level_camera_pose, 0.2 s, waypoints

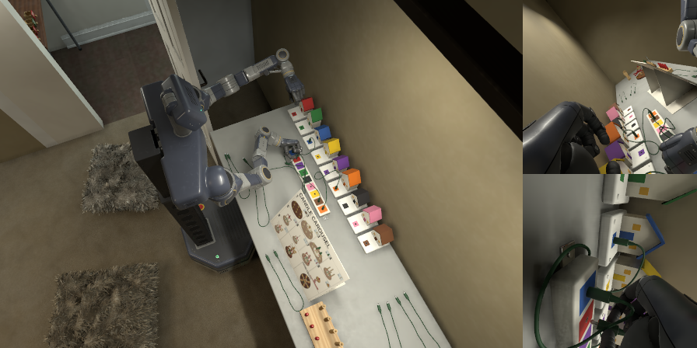R 149 1553 869, 48 54 -69, 82 0 57, 1, tips 18 34 106, 19 56 108, 7 44 63, -10 42 56, -22 41 51. L 126 1325 1048, 19 87 -47, -33 50 80, 12, tips 18 -28 106, 18 -65 107, 7 -44 75, -10 -41 66, -21 -39 59. Base. Camera 1607, -3 89 45, 100 3 0
R537888467548554431582500557001t500500500i500500500m500500500r500500500l500500500 L531831512519587453467550580012t500500500i500500500m500500500r500500500l500500500 B500500500

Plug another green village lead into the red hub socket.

R537889467548554431582500557000t500507497i501492496 Lt500501500m500500499
